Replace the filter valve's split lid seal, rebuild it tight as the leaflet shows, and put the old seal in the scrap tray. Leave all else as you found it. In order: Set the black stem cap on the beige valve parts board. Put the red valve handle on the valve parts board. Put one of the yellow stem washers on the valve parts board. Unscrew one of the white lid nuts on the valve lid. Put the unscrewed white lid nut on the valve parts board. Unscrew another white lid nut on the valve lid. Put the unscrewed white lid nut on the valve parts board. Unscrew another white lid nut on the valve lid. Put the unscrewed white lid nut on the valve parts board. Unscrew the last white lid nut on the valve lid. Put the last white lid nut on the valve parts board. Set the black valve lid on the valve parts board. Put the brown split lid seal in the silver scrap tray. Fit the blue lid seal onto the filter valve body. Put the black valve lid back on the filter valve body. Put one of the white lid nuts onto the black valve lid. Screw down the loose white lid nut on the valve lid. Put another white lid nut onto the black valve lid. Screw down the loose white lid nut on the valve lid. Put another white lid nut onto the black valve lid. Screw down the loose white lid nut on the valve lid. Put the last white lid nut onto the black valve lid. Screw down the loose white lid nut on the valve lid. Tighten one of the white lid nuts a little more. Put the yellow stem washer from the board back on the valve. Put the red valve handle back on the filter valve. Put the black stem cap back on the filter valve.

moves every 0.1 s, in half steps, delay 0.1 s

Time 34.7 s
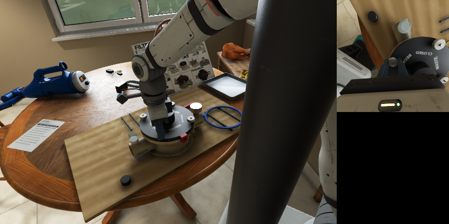C535 R483602363501600500448501586024e542497309

R499500498501396502500
R499500498501396502500
R499498498501396502500
R499500498501396502500
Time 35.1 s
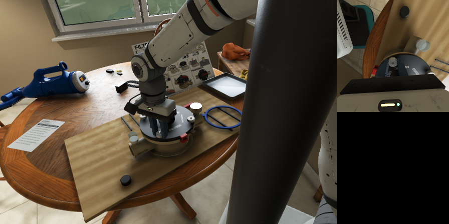C535 R483602363501600500403501524024e542497309

R499500498499398503500
R501500497499398503500
R501500497499404503514
R501500497499438503510
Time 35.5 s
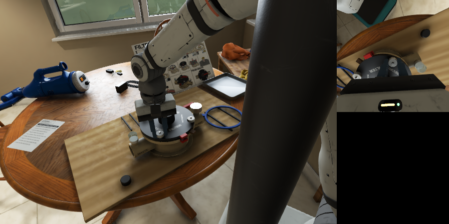C535 R483602363501600501413501451024e542497309

hold
R500498500
hold
hold
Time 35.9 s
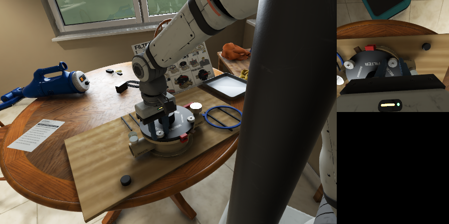C535 R483602363500600500418500443034e543497309

hold
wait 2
R500500500500546500500
R500500500500592500500
R500500500500608500500
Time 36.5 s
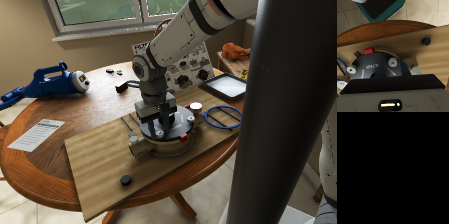C535 R483602363500600500401500483034e543497309

R500500500499610498500
R500500500499612498500
R500500500500610500500
R500500500500610500500
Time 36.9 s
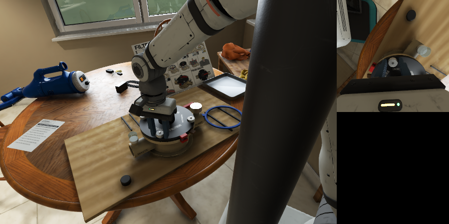C535 R483602363500600501415500553034e542497309

R500498500498610501500
R500500500498610501500
R502500499499610498500
R500500500499610498500
